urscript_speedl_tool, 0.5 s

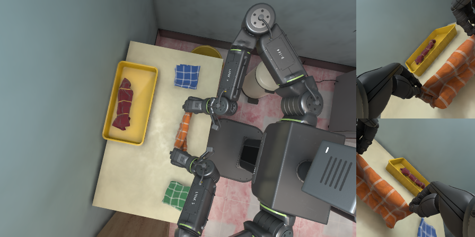R 46 858 104, -14 99 2, -98 -14 16, 0, tips 14 36 104, 18 42 106, 6 41 105, -10 38 102, -23 40 92. L -3 857 -77, -13 99 5, 92 14 -38, 0, tips 11 -35 104, 18 -44 106, 2 -43 106, -11 -38 102, -23 -40 92. Base. Camera 995, 0 100 8, 100 0 0

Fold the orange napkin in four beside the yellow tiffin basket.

speedl(in_tool([0.000, 0.014, 0.054, 0.08, 0.01, 0.00]), a=5) # right
rq_move(255) # right
set_thumb([0.000, 0.000, 0.000]) # right
set_index([0.000, 0.000, 0.000]) # right
set_middle([0.000, 0.000, 0.000]) # right
set_ring([0.000, 0.000, 0.000]) # right
set_little([0.000, 0.000, 0.000]) # right
speedl(in_tool([-0.002, -0.014, 0.053, -0.07, 0.01, 0.00]), a=5) # left
rq_move(255) # left
set_thumb([0.000, 0.000, 0.000]) # left
set_index([0.000, 0.000, 0.000]) # left
set_middle([0.000, 0.000, 0.000]) # left
set_ring([0.000, 0.000, 0.000]) # left
set_little([0.000, 0.000, 0.000]) # left
set_base([0.000, 0.000, 0.000])
